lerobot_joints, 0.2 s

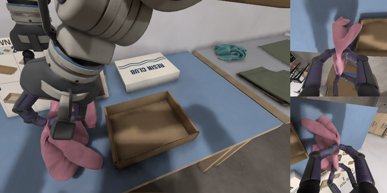R joints 128 -8 -81 94 -50 20 107, 250 185 1042, -4 63 -78, -27 74 62, 0, tips 0 -9 144, 0 7 145. L joints 154 6 -141 89 -71 70 -101, 361 229 1026, -20 7 -98, 34 -93 -14, 0, tips 0 10 144, 0 -7 143. Torso joints 373. Base. Head 0 45. Camera 117 1 1244, 70 0 -71, 0 -100 0
{"right_j1.pos": 128.2, "right_j2.pos": -7.7, "right_j3.pos": -80.9, "right_j4.pos": 93.9, "right_j5.pos": -49.8, "right_j6.pos": 20.1, "right_j7.pos": 107.1, "right_grip.pos": 0, "right_thumb_x.pos": 0.0, "right_thumb_y.pos": -9.2, "right_thumb_z.pos": 143.5, "right_index_x.pos": 0.0, "right_index_y.pos": 7.3, "right_index_z.pos": 144.6, "left_j1.pos": 154.0, "left_j2.pos": 5.9, "left_j3.pos": -141.0, "left_j4.pos": 88.6, "left_j5.pos": -71.2, "left_j6.pos": 69.6, "left_j7.pos": -101.5, "left_grip.pos": 0, "left_thumb_x.pos": 0.0, "left_thumb_y.pos": 9.7, "left_thumb_z.pos": 143.8, "left_index_x.pos": 0.0, "left_index_y.pos": -6.6, "left_index_z.pos": 143.2, "t1.pos": 373.1, "forward.pos": 0.0, "left.pos": 0.0, "turn_left.pos": 0.0, "pan.pos": 0.1, "tilt.pos": 45.0}

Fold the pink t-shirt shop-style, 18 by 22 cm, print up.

{"right_j1.pos": 126.5, "right_j2.pos": -7.1, "right_j3.pos": -81.8, "right_j4.pos": 95.4, "right_j5.pos": -49.4, "right_j6.pos": 18.7, "right_j7.pos": 106.3, "right_grip.pos": 0, "right_thumb_x.pos": 0.0, "right_thumb_y.pos": 16.7, "right_thumb_z.pos": 127.3, "right_index_x.pos": 0.0, "right_index_y.pos": -30.9, "right_index_z.pos": 116.4, "left_j1.pos": 152.1, "left_j2.pos": 7.2, "left_j3.pos": -138.8, "left_j4.pos": 89.7, "left_j5.pos": -70.5, "left_j6.pos": 66.9, "left_j7.pos": -98.7, "left_grip.pos": 0, "left_thumb_x.pos": 0.0, "left_thumb_y.pos": -16.6, "left_thumb_z.pos": 127.3, "left_index_x.pos": 0.0, "left_index_y.pos": 28.6, "left_index_z.pos": 118.2, "t1.pos": 373.1, "forward.pos": 0.1, "left.pos": -0.1, "turn_left.pos": 0.0, "pan.pos": 0.1, "tilt.pos": 45.0}
